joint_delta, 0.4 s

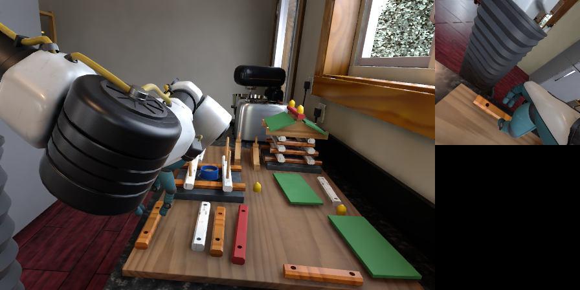R joints -8 65 115 102 -92 -87, 275 -340 62, 0 2 -100, -37 93 2, 32, tips 15 23 124, 24 70 125, 7 71 125, -10 40 66, -21 39 60. Torso joints 460. Base. Camera -171 -662 366, 89 36 -28, 40 -92 6

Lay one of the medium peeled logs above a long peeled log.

R515415465428447481501t500500500i500500500m500500500r500500500l500499500 B500500500
